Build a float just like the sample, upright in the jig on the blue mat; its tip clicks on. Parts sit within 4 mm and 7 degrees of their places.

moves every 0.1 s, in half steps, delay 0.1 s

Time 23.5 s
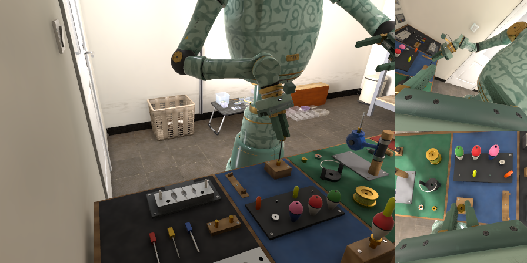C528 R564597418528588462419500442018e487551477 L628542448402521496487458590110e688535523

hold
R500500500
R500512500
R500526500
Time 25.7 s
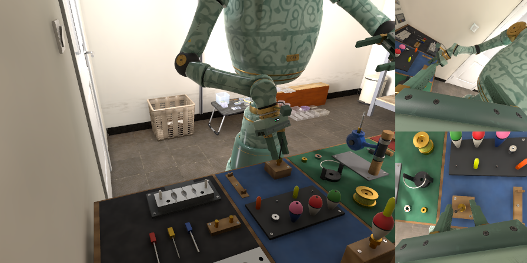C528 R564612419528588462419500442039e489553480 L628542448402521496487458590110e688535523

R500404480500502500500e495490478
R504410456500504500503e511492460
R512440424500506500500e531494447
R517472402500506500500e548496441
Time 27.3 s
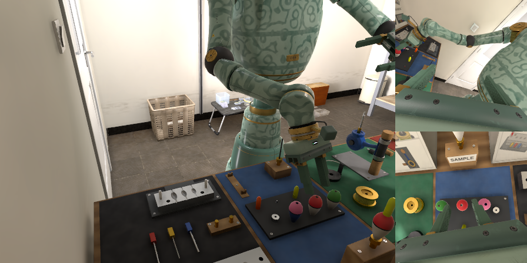C528 R573606371524587458413500450048e515546451 L628542448402521496487458590110e688535523

R501512497
R503528497
R506544495
R506554495
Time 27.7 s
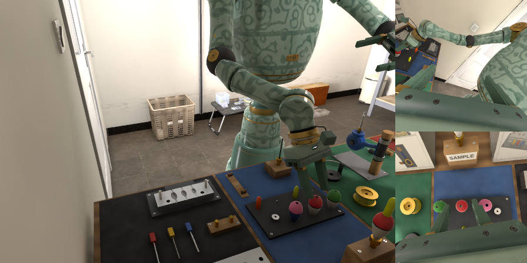C528 R573610371524588458413500450048e517546451 L628542448402521496487458590110e688535523

R505546496
R502534499
R500518500
R500508500
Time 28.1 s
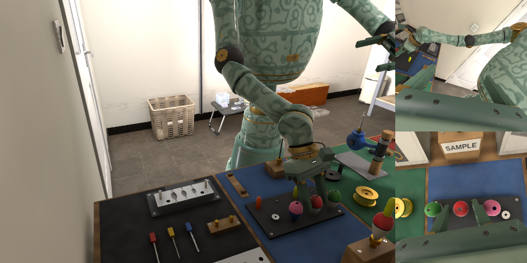C528 R574619370524588458413500450048e523545450 L628542448402521496487458590110e688535523

hold
hold
hold
R498500501500500500460
R500500500500500500460
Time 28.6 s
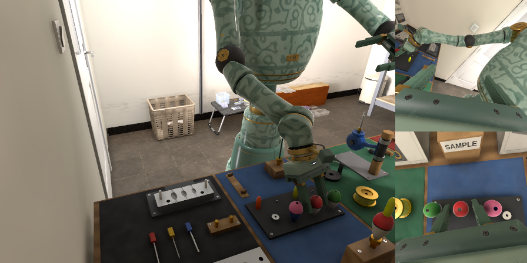C528 R574620370524587458413500450048e524545450 L628542448402521496487458590110e688535523

R500498500500500500460
R500498500500500500490
R498498501500500500490
R498500501500500500490
hold
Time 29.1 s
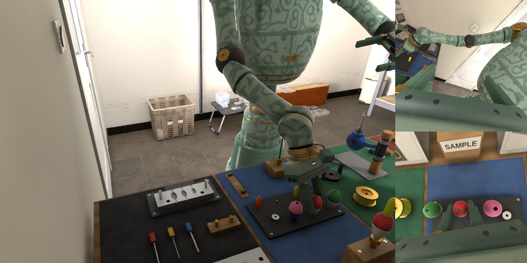C528 R574620370524588458413500450030e524545450 L628542448402521496487458590110e688535523

R500500500
hold
R500498500
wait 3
R500484500
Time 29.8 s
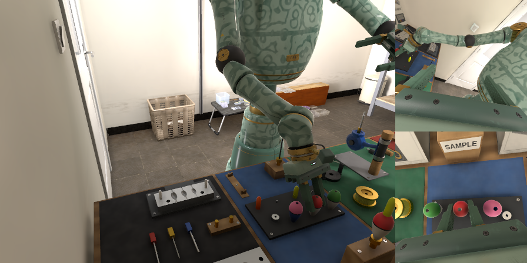C528 R574620370524588458413500450030e524545449 L628542448402521496487458590110e688535523

R501464502
R500436504500498500500e469506509
R500414509
R494408527501498502500
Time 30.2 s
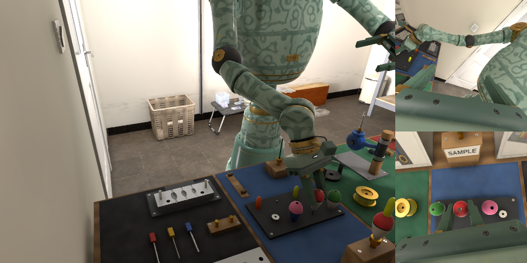C528 R574613370524587458414500450030e520545451 L628542448402521496487458590110e688535523

R490410546501496502500
R486430572500494500500
R484448591502494499500e436518544
R481462599502494499500e441518549
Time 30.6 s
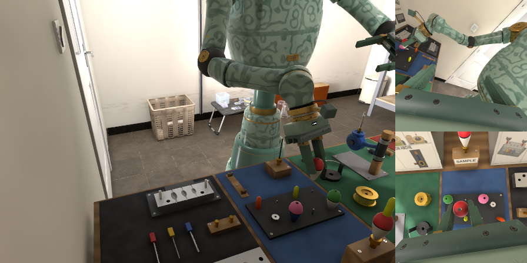C528 R572595379525587458415499448030e508547455 L628542448402520496487458590110e688535523

R482468600503494501500e443512548
R482470602503494501500e444506547
R482474600503494501500e449502547
R483484593e454502545
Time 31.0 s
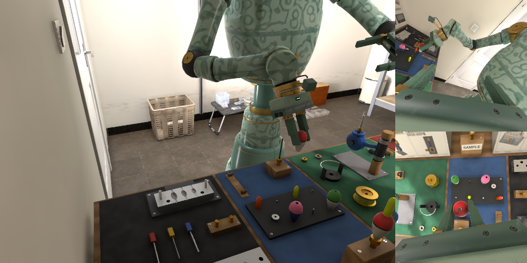C528 R568587400527587459417500445030e496550465 L628542448402521496487458590110e688535523

R484496582500496500500e462502541
R489510560e472502535
R492518536e485502524
R497514519e495502513
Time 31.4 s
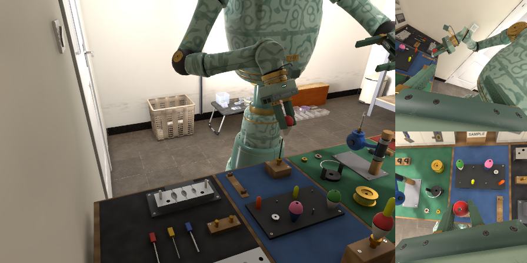C528 R565586416528587460418500443030e487550474 L628542448402521496487458590110e688535523

R499506507e498500505
hold
hold
hold
R500504500
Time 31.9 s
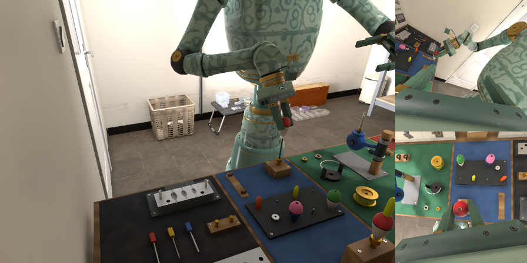C528 R564588418528587460418500443030e486550476 L628542448402521496487458590110e688535523

R500508500
R501512502
R501512502501500497500
R500512500
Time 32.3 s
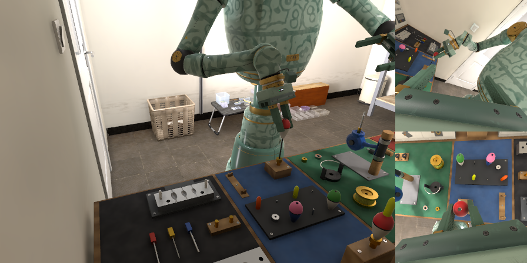C528 R565590418528587460418500442030e486550476 L628542448402521496487458590110e688535523

R500508500
R500504500
hold
R500500500
hold
